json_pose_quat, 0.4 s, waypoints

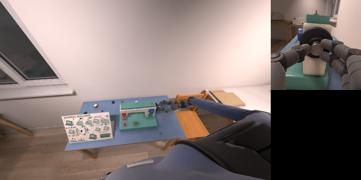R 554 -476 940, 25 97 -1, 97 -25 1, 19, tips 0 -23 177, 15 19 178, -15 19 178. Base. Head -20 45. Camera 130 -38 1745, 66 -24 -71, -34 -94 -1
{"arm": {"position": [0.554, -0.476, 0.940], "rotation": [0.427, -0.560, -0.438, -0.559], "gripper": 0.019, "thumb": [0.000, -0.023, 0.177], "index": [0.015, 0.019, 0.178], "middle": [-0.015, 0.019, 0.178]}, "base": [0.000, 0.000, 0.000], "head": [-0.349, 0.784]}

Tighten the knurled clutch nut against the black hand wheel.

{"arm": {"position": [0.555, -0.476, 0.941], "rotation": [0.389, -0.530, -0.474, -0.586], "gripper": 0.028, "thumb": [0.000, -0.028, 0.177], "index": [0.015, 0.024, 0.178], "middle": [-0.015, 0.025, 0.178]}}
